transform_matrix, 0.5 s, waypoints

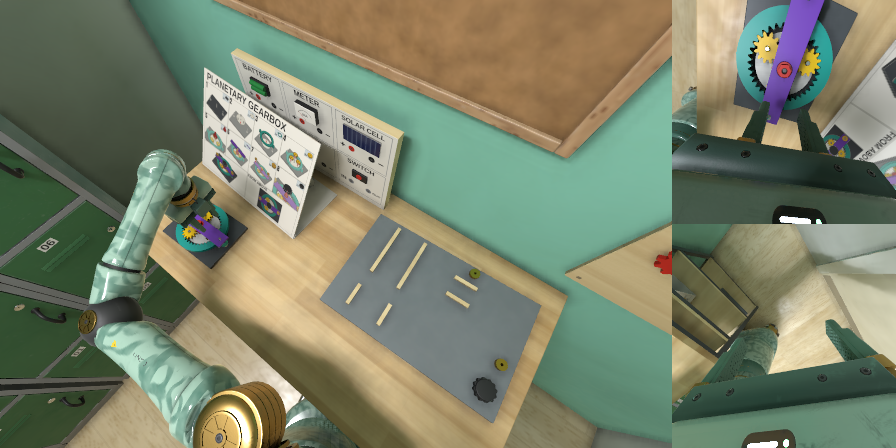R 505 -404 187, 0 0 -100, 0 -100 0, 110. L 119 716 95, 0 0 -100, 84 54 0, 40. Camera 275 229 776, 18 41 -89, 88 -46 -4
right matrix: 1.000 0.000 0.001 0.505 0.000 -1.000 -0.002 -0.404 0.001 0.002 -1.000 0.187; gripper: 0.110
left matrix: -0.541 0.841 -0.003 0.119 0.841 0.541 -0.001 0.716 0.001 -0.004 -1.000 0.095; gripper: 0.040

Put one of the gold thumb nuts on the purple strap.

right matrix: 1.000 0.000 0.000 0.505 0.000 -1.000 -0.001 -0.404 0.000 0.001 -1.000 0.187
left matrix: -0.839 0.544 -0.003 0.266 0.544 0.839 0.000 0.576 0.003 -0.002 -1.000 0.094
